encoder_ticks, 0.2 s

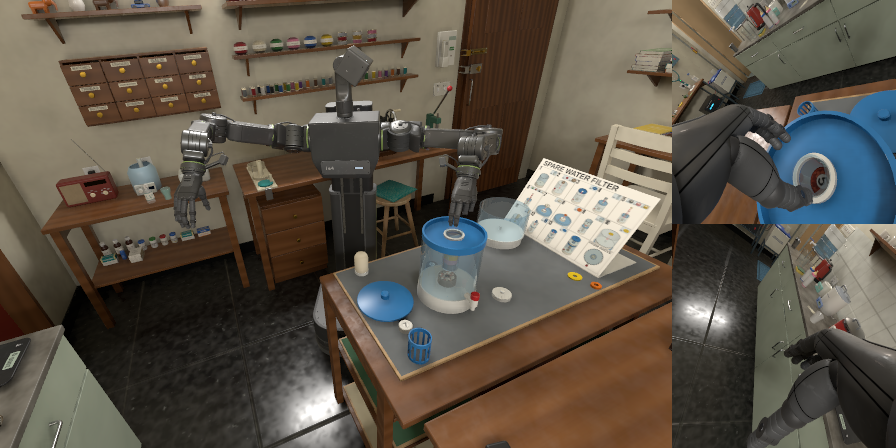R joints 124 57 -117 84 -89 60 -153, 611 -354 1133, 1 0 -100, 100 0 1, 81, tips 13 -10 103, 18 89 104, 3 90 105, -11 90 102, -24 88 86. L joints 70 83 -57 112 85 -66 13, 489 361 1064, 0 -1 -100, -96 28 -1, 52, tips 13 -6 105, 20 -71 106, 6 -71 105, -9 -35 49, -18 -34 44. Torso joints 722. Base. Camera 1363 163 1570, -84 -15 -52, -13 99 -7
3462,2701,719,3003,1039,2735,302,81,13,-10,103,18,89,104,3,90,105,-11,90,102,-24,88,86,2839,2994,1399,3322,3016,1298,2199,52,13,-6,105,20,-71,106,6,-71,105,-9,-35,49,-18,-34,44,722,0,0,2048

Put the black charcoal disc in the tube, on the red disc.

3463,2702,719,3005,1039,2735,303,81,13,-10,103,18,89,104,3,90,105,-11,90,102,-24,88,86,2877,3018,1442,3356,3111,1235,2083,59,13,-4,105,20,-75,105,6,-74,105,-9,-34,53,-18,-33,46,722,0,0,2048
